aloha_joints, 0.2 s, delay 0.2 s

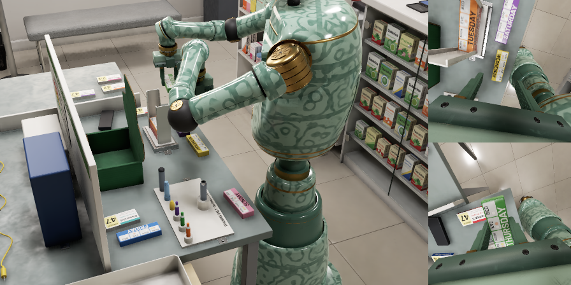R joints 54 38 -50 96 108 -132 -21, 482 -240 122, 0 0 -100, -93 -38 0, 39. L joints 66 13 -76 113 117 -135 -97, 341 6 148, 0 0 -100, -86 -51 0, 70. Torso joints 396. Base. Camera 81 1521 1023, 11 -83 -55, -99 -13 1
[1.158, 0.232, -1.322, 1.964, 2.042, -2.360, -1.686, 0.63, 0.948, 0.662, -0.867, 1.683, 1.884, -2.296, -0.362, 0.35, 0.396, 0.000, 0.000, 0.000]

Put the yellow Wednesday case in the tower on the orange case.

[0.965, 0.233, -1.308, 1.907, 1.807, -2.320, -1.820, 0.63, 0.945, 0.660, -0.866, 1.680, 1.879, -2.294, -0.366, 0.26, 0.397, 0.000, 0.000, 0.000]
